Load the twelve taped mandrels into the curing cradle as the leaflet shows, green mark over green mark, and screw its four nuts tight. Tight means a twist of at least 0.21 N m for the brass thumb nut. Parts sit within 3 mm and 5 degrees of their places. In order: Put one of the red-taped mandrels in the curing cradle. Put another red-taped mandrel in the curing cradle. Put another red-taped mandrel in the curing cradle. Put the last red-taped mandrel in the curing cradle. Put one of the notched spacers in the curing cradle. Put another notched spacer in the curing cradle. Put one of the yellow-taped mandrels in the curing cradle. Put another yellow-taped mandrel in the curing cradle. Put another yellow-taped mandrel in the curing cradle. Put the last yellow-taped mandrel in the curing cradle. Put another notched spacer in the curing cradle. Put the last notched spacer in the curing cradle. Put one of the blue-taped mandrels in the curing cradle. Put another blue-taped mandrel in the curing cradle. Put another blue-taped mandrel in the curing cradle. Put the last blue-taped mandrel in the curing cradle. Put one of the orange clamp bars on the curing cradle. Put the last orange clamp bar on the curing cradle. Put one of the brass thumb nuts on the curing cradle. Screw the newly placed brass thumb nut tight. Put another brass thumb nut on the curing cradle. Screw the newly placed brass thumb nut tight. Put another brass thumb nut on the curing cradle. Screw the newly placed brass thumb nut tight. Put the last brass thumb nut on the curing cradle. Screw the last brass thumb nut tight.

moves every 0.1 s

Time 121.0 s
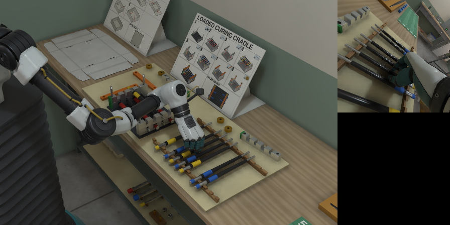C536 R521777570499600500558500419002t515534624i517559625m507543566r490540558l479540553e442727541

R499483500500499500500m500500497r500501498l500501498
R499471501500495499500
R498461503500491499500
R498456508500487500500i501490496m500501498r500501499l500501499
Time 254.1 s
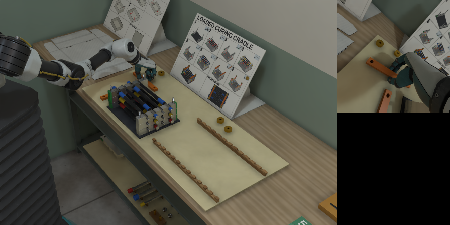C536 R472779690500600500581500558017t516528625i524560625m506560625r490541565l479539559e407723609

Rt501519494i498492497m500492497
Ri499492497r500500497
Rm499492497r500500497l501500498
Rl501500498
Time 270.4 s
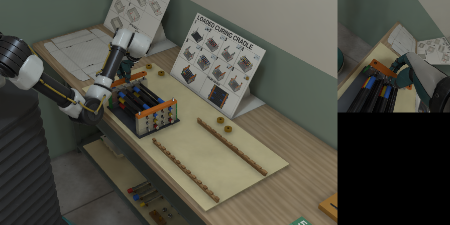C536 R454753651500600503440497580015t515530624i523560625m506559625r490543556l478541551e427737574

R499504499
R499504500t500516495m500491495
R499504500
R499502500
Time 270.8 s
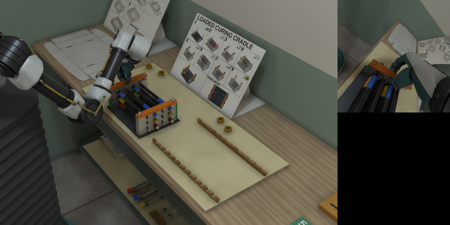C536 R454755651500600503440497580015t515530624i523560625m506559625r490543556l478541551e426737574

hold
hold
R498498499
hold
R499500500499500500500
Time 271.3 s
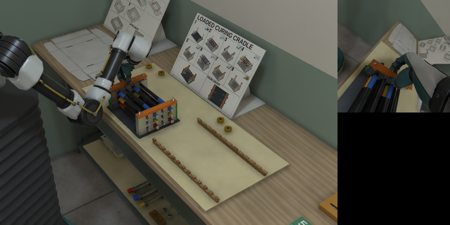C536 R454756651500600503440497580015t515530624i523560625m506559625r490543556l478541551e426738573

R499501501497500500500
R498502502496500499500
R497502501497500499500
R498501500498500499500
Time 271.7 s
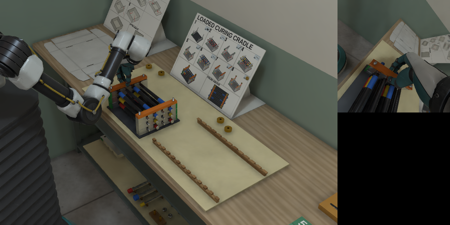C536 R454757651501600499440501580015t515529624i523560625m506559624r490543556l478541551e425737576

R498500500
R499499500
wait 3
Rt500509498i500497499m500495498
Rt500501500i500499500m500499500
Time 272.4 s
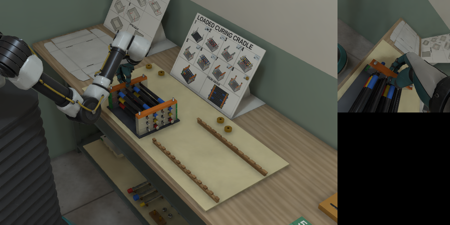C536 R454758651501600498440502580016t515529624i524560625m507560625r490543556l478541551e425737577

Rt500498500i500502500m500502500
Rt500496500i500504500m500504500
Rt500496500i500505500m500505500
Rm500503500
Rt500501500i500504500m500504500r500498504l500499501
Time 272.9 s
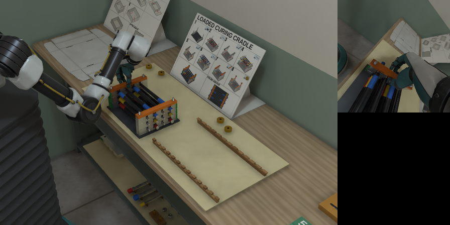C536 R454758651501600498440502580025t515524624i524565626m507564625r490543556l478541551e425737577

Rt500501500r500499503l501498505
Rr500498507l500499504
Rm500501501l500499503
Rr500500504l500500502
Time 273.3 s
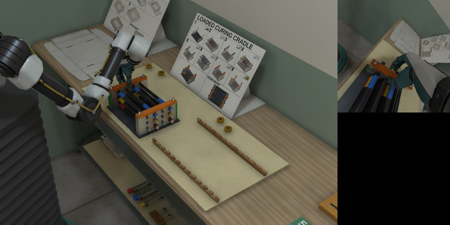C536 R454758651501600498440502580027t515525624i524567625m507567625r490540563l478540556e425737577

Rr500500502
Rr500500502l501500502
R498496500t500493500i500507500m500507500
R498491500r500500502l500500502
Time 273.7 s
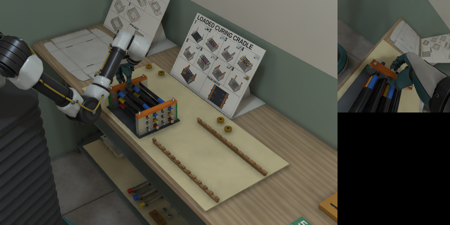C536 R454757651501600498440502580034t515522624i524571626m507571626r490541565l479539558e425737577

R499485500
R499479499501500500500l500500501
R499476499
R499477499501500501500
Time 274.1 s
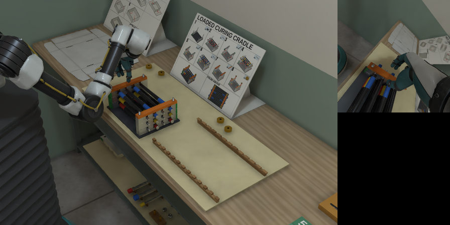C536 R454750651501600499440501580041t515519624i524574626m507574626r490541566l478539559e427736578

R499483500
hold
hold
hold
B502498495
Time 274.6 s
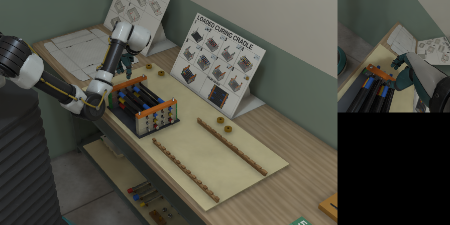C536 R454747651500600500440500580041t515519624i524574626m507574626r490541566l478539559e428734578

B508491481
B514482463
B519476451
B520474447
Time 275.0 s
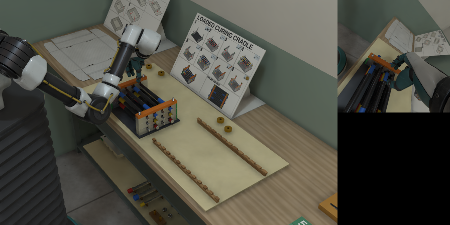C536 R468747642501600500448501585041t515519624i524574626m507574626r490541566l478539559e437734571

B517478456
B511486472
hold
hold
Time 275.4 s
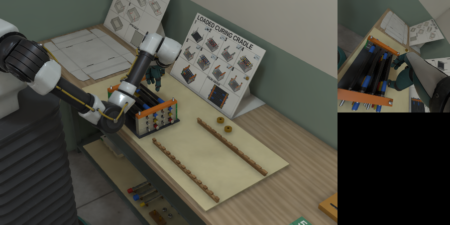C536 R484747631500600500455500590041t515518624i524574626m507574626r490541566l478539559e444735564

hold
hold
hold
hold
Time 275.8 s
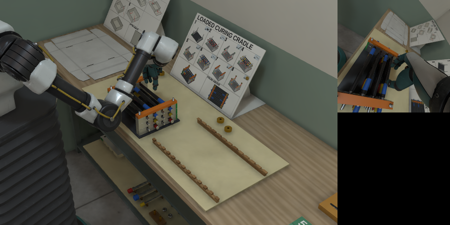C536 R482747632500600500455500589041t515518624i524574626m507574626r490541566l478539559e444734564

hold
hold
hold
hold
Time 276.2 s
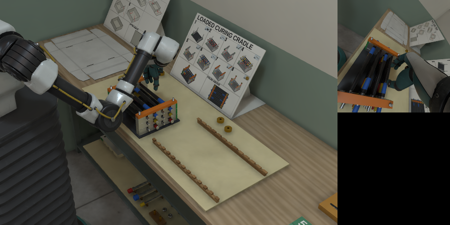C536 R482747632500600500455500589041t515519624i524574626m507574626r490541566l478539559e444734564

R508498498500504500500
R518498496500508500500
R527498494500512500500
R529498494500514500500
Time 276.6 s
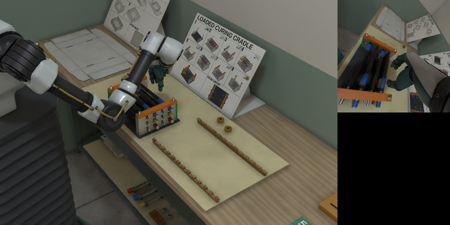C536 R489747630500600499464500593041t515518624i524574626m507574626r490541566l478539559e447733562

R531498494500517499500
R531498494500518499500
R530498493500519499500
R528498494501519499500
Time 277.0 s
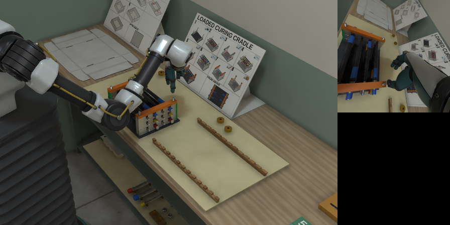C536 R502747628500600499489501599041t515518624i524574626m507574626r490541566l478539559e451730559

R527498494501519499500
R527498495500519499500
R525498495500518500500
R525499495500519500500
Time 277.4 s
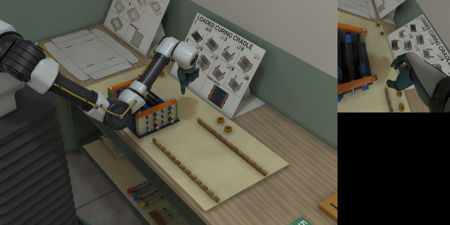C536 R514747626499600500515500599041t515518624i524574626m507574626r490541566l478539559e453728558

R525499494500519499500
R525499495500519499500
R524500495500519499500
R524502495500518499500
